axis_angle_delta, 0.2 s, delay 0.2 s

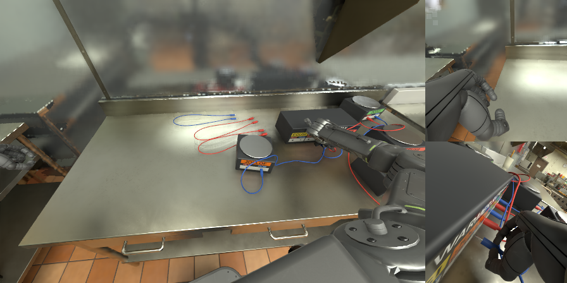R 431 -695 25, 19 -19 -96, -24 -96 14, 1, tips 15 29 90, 16 47 92, 6 37 54, -9 36 48, -18 34 44. L 561 360 209, 20 -50 -84, -94 -34 -2, 8, tips 15 -25 90, 15 -54 91, 5 -36 62, -8 -34 55, -18 -33 50. Base. Head -20 45. Camera 129 -28 561, 66 -24 -71, -34 -94 0

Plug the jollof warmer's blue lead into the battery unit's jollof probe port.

right position: 0.6 -0.2 0.0; gripper: 0.0; thumb: 0.1 0.6 -0.3; index: 0.1 -0.5 -0.3; middle: 0.0 0.1 -0.2; ring: 0.0 0.0 -0.1; little: 0.0 0.1 -0.1
left position: 0.0 0.0 0.0; gripper: 0.8; thumb: 0.0 0.0 0.0; index: 0.0 0.0 0.0; middle: -0.1 0.0 0.0; little: 0.0 0.0 0.0
base: 0.0 0.0 0.0
head: 0.2 0.0
